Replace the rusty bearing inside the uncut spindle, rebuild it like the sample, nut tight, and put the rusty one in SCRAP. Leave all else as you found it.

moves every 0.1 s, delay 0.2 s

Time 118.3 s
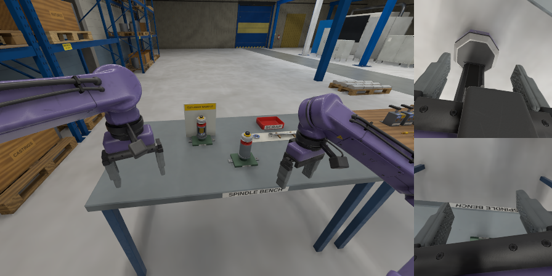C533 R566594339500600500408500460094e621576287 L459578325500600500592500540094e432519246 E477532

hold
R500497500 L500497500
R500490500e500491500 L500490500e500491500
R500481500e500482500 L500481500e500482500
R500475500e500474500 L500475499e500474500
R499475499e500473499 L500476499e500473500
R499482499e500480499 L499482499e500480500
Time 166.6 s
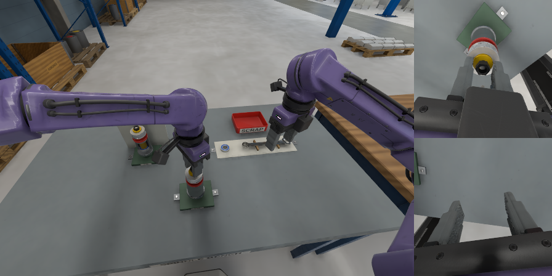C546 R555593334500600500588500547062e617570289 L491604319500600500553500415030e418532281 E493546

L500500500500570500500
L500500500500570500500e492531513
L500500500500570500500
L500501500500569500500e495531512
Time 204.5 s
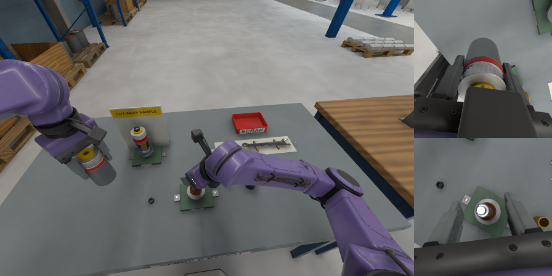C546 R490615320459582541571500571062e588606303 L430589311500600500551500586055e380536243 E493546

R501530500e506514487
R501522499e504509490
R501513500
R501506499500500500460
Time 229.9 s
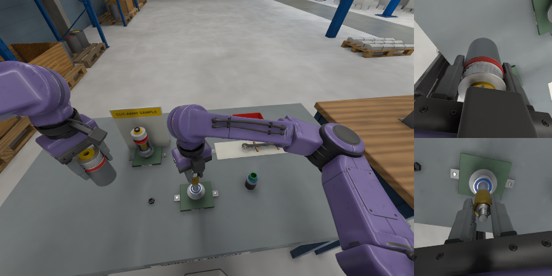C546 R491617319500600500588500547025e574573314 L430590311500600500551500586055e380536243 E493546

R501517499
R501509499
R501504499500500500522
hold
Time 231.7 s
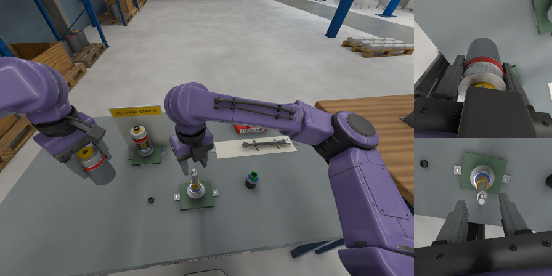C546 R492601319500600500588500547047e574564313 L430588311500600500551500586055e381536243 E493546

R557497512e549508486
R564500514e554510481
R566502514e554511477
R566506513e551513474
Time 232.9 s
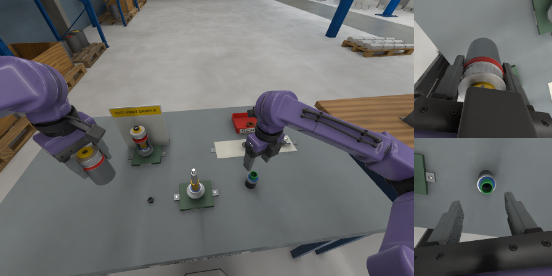C546 R541615330500600500589500546062e614576293 L430588311500600500551500586055e380536243 E493546

R501515500
hold
R500501499
hold
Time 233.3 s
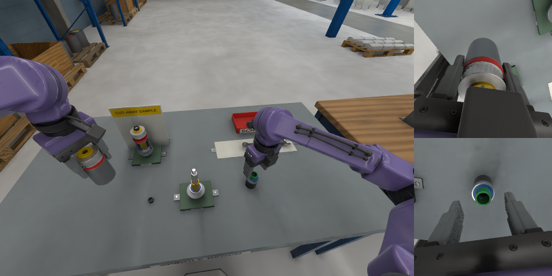C546 R543624330500600500589500546062e616582290 L430588311500600500551500586055e381536243 E493546

hold
R501504499
R501509499
R501518499
R501524499
R501528499
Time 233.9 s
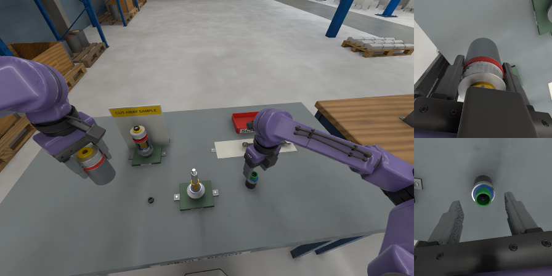C546 R543626330500600500589500546062e616582290 L430588311500600500551500586055e381536243 E493546

R501528500
R500524500
R500518500
R500510499
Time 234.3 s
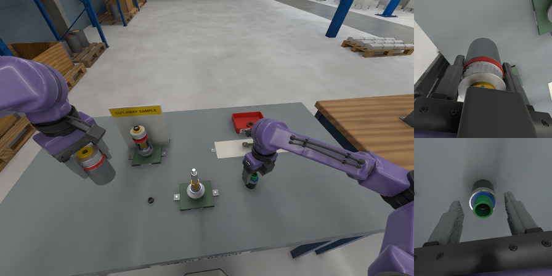C546 R543634330500600500589500546062e616586289 L430588311500600500551500586055e381536243 E493546

hold
hold
hold
R500500499500499501460
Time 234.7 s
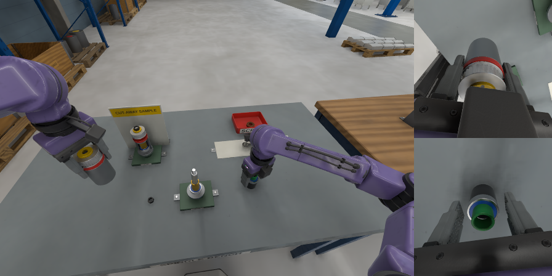C546 R543639330500600500589500546062e616587289 L430588311500600500551500586055e381536243 E493546

R500500500500499500460
R500500500500500500460
R500500500500500500490e499504500
R501500499500500500490
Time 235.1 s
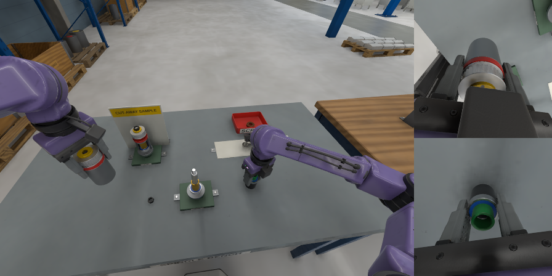C546 R543639330500600500588500547040e616587289 L430588311500600500551500586055e381536243 E493546

R501500499500500500490
hold
hold
hold
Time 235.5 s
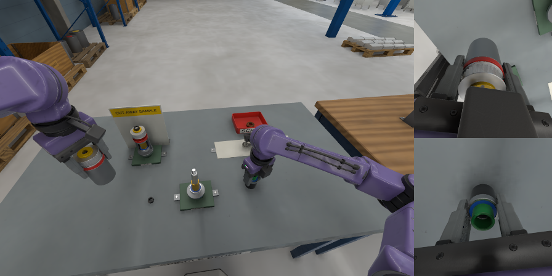C546 R543639330500600500588500547040e616588289 L430588311500600500551500586055e381536243 E493546

hold
R500496500
R500492500
R500483500
R500476499
R500469499
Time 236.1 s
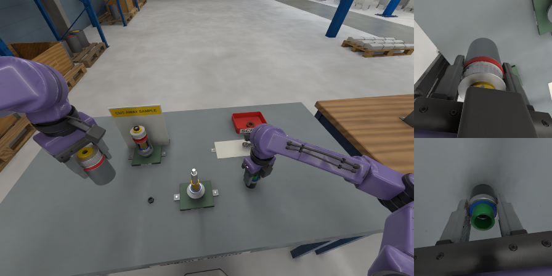C546 R543638330500600500588500547040e616588289 L430588311500600500551500586055e380536243 E493546

R501467499
R501467500
R501467500e499490503
R500467500e498488504
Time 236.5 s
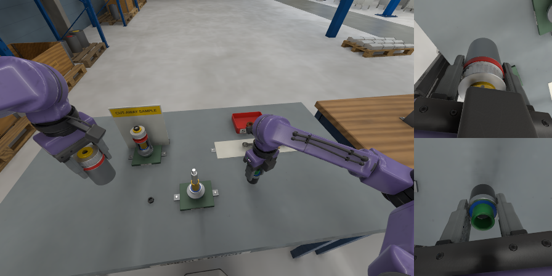C546 R543628330500600500589500547040e616584290 L430588311500600500551500586055e381536243 E493546

R500467499e499488503
R499467499
R498468498
R496468498
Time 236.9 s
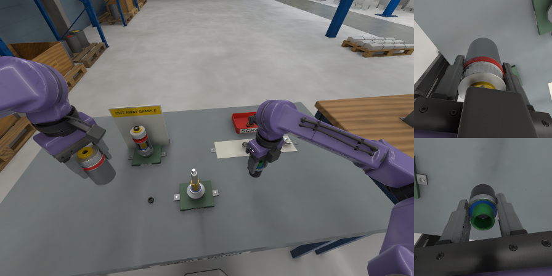C546 R543617330500600500588500547040e616580291 L430588311500600500551500586055e380536243 E493546

R493468498
R489467497
R483467496
R473469493
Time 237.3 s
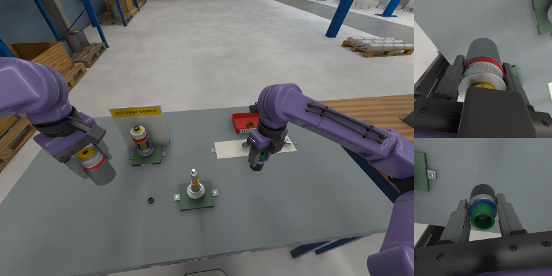C546 R541607329500600500589500546040e614574292 L430588311500600500551500586055e380536243 E493546

R462471491e473481521
R450478488
R441486486
R435493485
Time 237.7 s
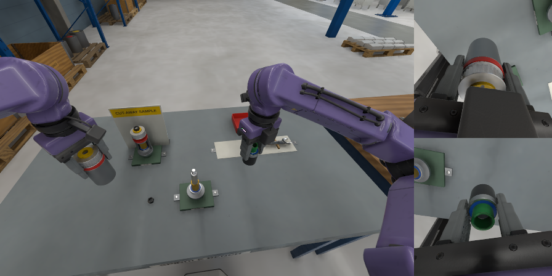C546 R532596327500600500589500546040e608566298 L430588311500600500551500586055e380536243 E493546

R434496485e449490525
R438498485
R444499487
R454500489
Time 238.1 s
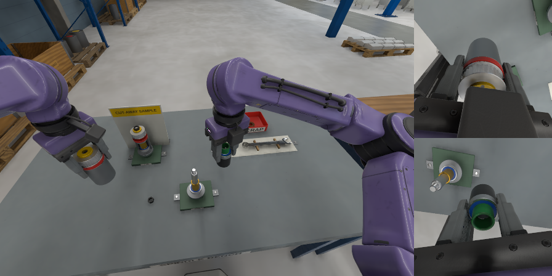C546 R510593323501600500589499546040e592560307 L430588311500600500551500586055e381536243 E493546

R463500491
R474500493
R484499496
R492499498
